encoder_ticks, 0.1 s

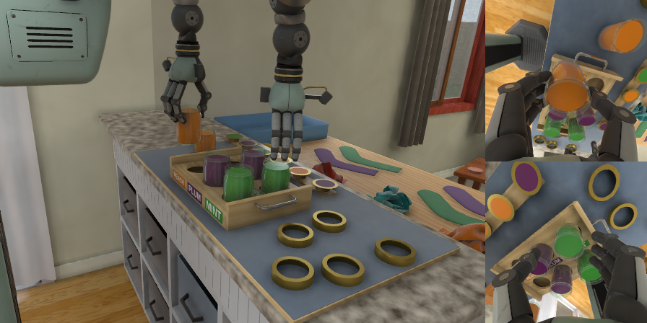R joints 110 24 -123 107 -61 10 -65, 500 -119 154, 1 0 -100, -56 -83 0, 82, tips 0 -51 145, 23 48 147, 0 49 147, -23 47 147. L joints 111 32 -113 132 -70 5 18, 381 129 188, 0 0 -100, 98 18 0, 61, tips 0 41 144, 23 -31 146, 0 -38 146, -23 -29 146. Torso joints 841. Camera -21 -736 399, 52 78 -34, 84 -54 4
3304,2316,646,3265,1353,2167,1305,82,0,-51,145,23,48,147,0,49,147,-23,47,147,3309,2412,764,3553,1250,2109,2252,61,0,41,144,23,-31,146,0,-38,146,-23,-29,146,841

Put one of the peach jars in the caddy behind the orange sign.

3312,2283,648,3148,1329,2234,1293,80,0,-50,145,23,47,147,0,47,147,-23,47,146,3272,2341,765,3492,1263,2092,2257,46,0,9,137,23,-14,142,0,-19,143,-23,-14,142,841
